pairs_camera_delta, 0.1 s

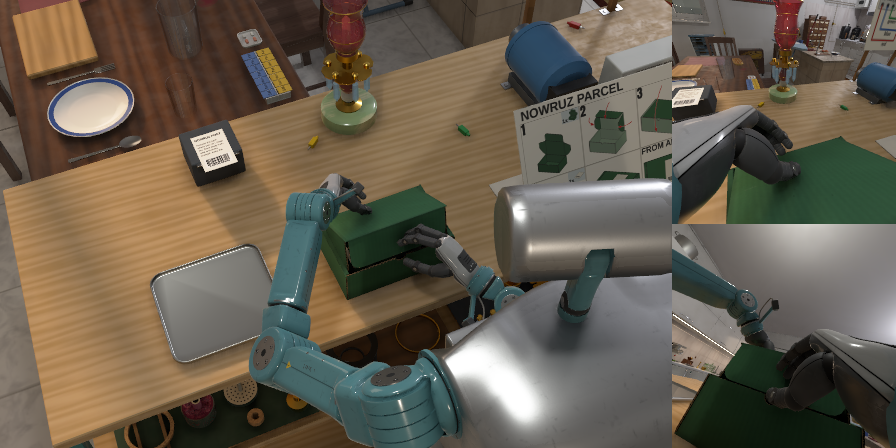R 140 54 1561, -84 -6 54, -20 -88 -43, 28, tips 15 24 124, 21 70 126, 4 65 124. L 54 -43 1618, 67 30 68, 37 66 -66, 22, tips 14 -27 125, 21 -64 125, 4 -65 125. Base. Camera 1367, -4 -63 -78

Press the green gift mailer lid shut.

R: position x=+2 y=+11 z=+10 rotation rx=-4.1 ry=+1.8 rz=-1.2 grip=+2 thumb thumb_x=+0 thumb_y=+0 thumb_z=+0 index index_x=+0 index_y=+0 index_z=+0 middle middle_x=+0 middle_y=+4 middle_z=+1 | L: position x=+2 y=+6 z=+2 rotation rx=+2.4 ry=-0.9 rz=+0.6 grip=+2 thumb thumb_x=-1 thumb_y=+1 thumb_z=+0 index index_x=+0 index_y=+0 index_z=+0 middle middle_x=+0 middle_y=+0 middle_z=+1
